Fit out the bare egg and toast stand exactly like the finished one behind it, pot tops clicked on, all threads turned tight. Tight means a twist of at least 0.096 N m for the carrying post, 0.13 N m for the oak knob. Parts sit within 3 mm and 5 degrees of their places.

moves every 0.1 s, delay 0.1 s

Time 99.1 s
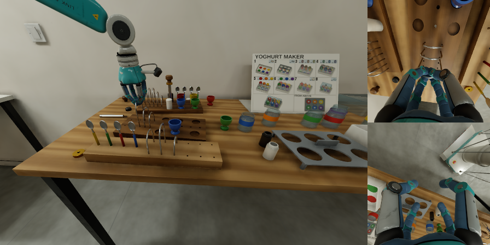C529 R600524266499600501409499541059t500464623i536500623m500536623r464500623e632446206 L458543362501599512567508426000t500505623i506500624m500495624r494500625e403457320 E524530

L500500500
L500502500
L500502500e503499501
L500502500m500519487r521500486
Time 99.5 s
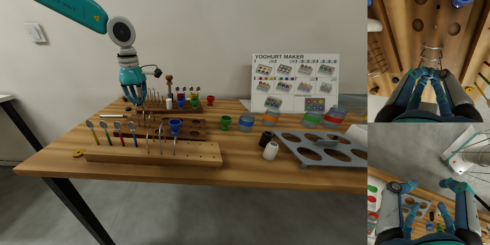C529 R600524266499600501409499541059t500464623i536500623m500536623r464500623e632446206 L458544362501599512567508426000t500505623i506500624m500495624r494500625e403458320 E524530

Lt500492495i488500492m500513492r514500490
Lt500503499i500500497m500500497r501500496
Lt500510500i508500499m500491499r492500498
Lt500510500i509500500m500490500r492500499
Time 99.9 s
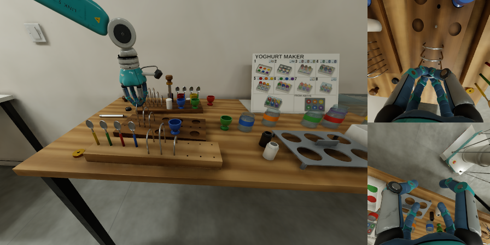C529 R600524266499600501409499541059t500464623i536500623m500536623r464500623e632446206 L459544362501599512567508426000t500507623i508500623m500494623r492500624e404457320 E524530

hold
hold
Lm500498500r498500500
hold
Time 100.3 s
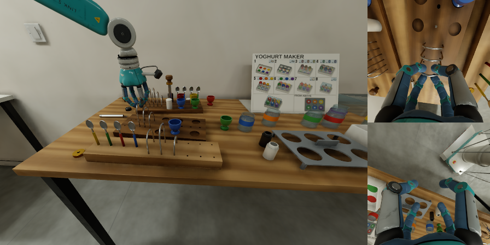C529 R600524266499600501409499541059t500464623i536500623m500536623r464500623e632446206 L459544362501599512567508426017t500516623i516500623m500485624r485500623e404457320 E524530

hold
L499493499
L499487499t500503500i503500500m500497500r497500500
L501483498
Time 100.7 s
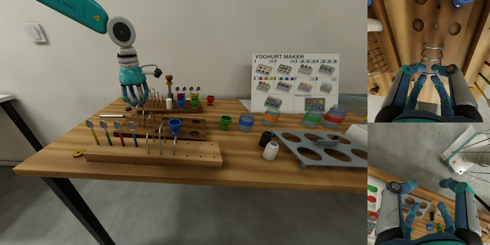C529 R600524266499600501409499541059t500464623i536500623m500536623r464500623e632446206 L458542362501599512567508426018t500516623i516500623m500484623r484500623e403456320 E524530

L503482495m500497500r497500500
L510484487499501500500
L518488478498501500500
L527492470497501500500
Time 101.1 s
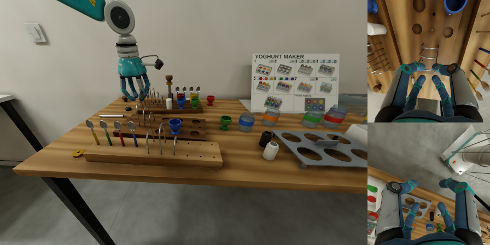C529 R600524266499600501409499541059t500464623i536500623m500536623r464500623e632446206 L462536358501599511567507426023t500519623i519500623m500482623r482500623e403454319 E524530

L532495464497501501500
L534497461497501501500e523494507
L533498460
L533499460497500500500
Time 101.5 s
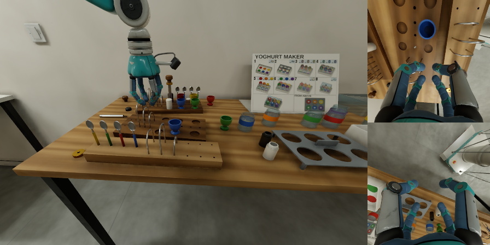C529 R600524266499600501409499541059t500464623i536500623m500536623r464500623e632446206 L475535342501600506566505425024t500519623i519500623m500481623r481500623e409452321 E524530

L533500461497501500500
L532501463497501500500
L529502466497501500500
L522505473e526501503
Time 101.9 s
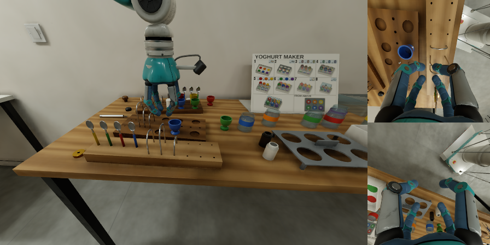C529 R600524266499600501409499541059t500464623i536500623m500536623r464500623e632446206 L489536326500600502565501424024t500519623i519500623m500481623r481500623e421452324 E524530

L515507482498500500500
L507508491
L502509497
L499506499
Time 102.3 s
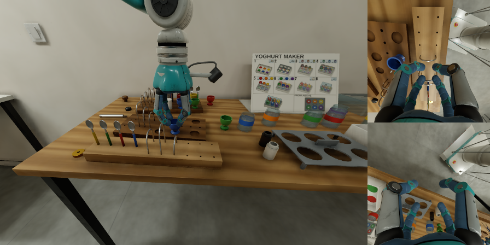C529 R600523266499600501409499541059t500464623i536500623m500536623r464500623e632446206 L495539319500600500565500424024t500519623i519500623m500481623r481500623e430453325 E524530

hold
hold
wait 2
L500502501501500502500
L501507501501500505500
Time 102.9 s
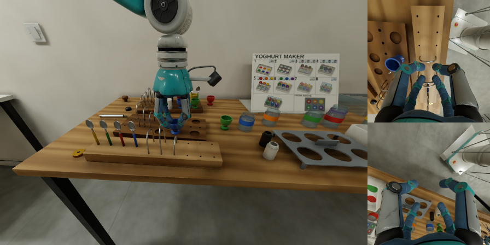C529 R600523266499600501409499541059t500464623i536500623m500536623r464500623e632446206 L495540319500600500565500424024t500519623i519500623m500481623r481500623e430454325 E524530

L502515501501500510500
L501522500501500513500
L501523500501500510500
L500521500501500505500
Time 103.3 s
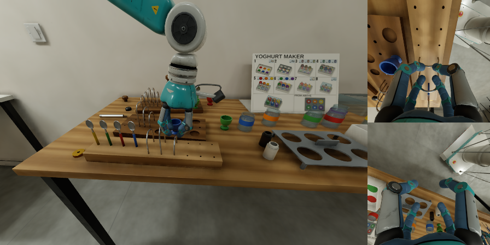C529 R600523266499600501409499541059t500464623i536500623m500536623r464500623e632446206 L495550320484599501564511424024t500519623i519500623m500481623r481500623e441459326 E524530

L499516499
L500510499
L500504500
hold
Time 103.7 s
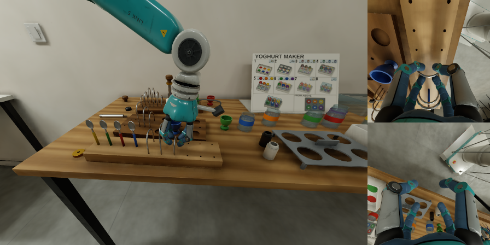C529 R600523266499600501409499541059t500464623i536500623m500536623r464500623e632446206 L495555320483598502564513424024t500519623i519500623m500481623r481500623e443463326 E524530

hold
Lt500496500i495500500m500504500r504500500
Lt500495500i494500500m500505500r505500500
Lt500495500m500505500r505500500
Lt500495500i494500500m500506500r506500500
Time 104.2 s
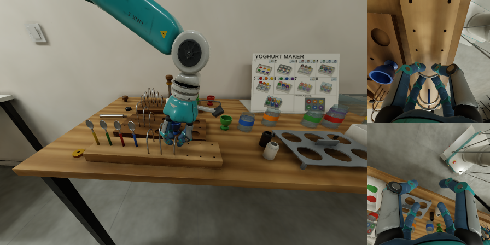C529 R600523266499600501409499541059t500464623i536500623m500536623r464500623e632446206 L495555320483598502564513424019t500516623i516500624m500484623r483500623e443463326 E524530

Lt500495500i494500500m500506500r506500500
Lt500495500i494500500m500506500r506500500
Lt500495500i493500500m500506500r506500500
Lt500495500i493500499m500506499r506500499
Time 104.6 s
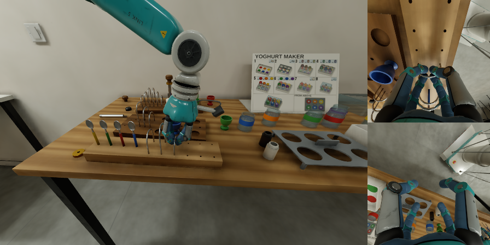C529 R600523266499600501409499541059t500464623i536500623m500536623r464500623e632446206 L495555320483598502564513424007t500510623i510500624m500490624r490500624e443463326 E524530

Lt500495500m500506499r506500499
Lt500497499i495500498m500505498r504500498
Lt500495497i490500495m500509496r509500496
Lt500494497
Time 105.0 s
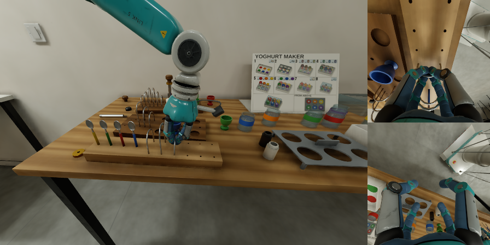C529 R600523266499600501409499541059t500464623i536500623m500536623r464500623e632446206 L495555320483598502564513424002t500507625i508500625m500492625r492500625e443463326 E524530

Lt500494497
Lt500486492i478500486m500521487r520500487
L500496499t500478484i467500473m500532474r531500475
L500493499t500475480i463500466m500536467r535500468
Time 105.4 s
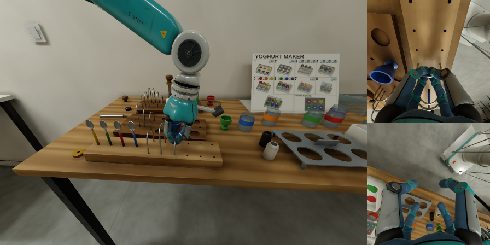C529 R600523266499600501409499541059t500464623i536500623m500536623r464500623e632446206 L495555320483598502564513424000t500506624i506500625m500493624r494500624e443463326 E524530

L499490499
L499489499500500499500m500535468
L499488499499500495500t500477482
L499489499499500491500
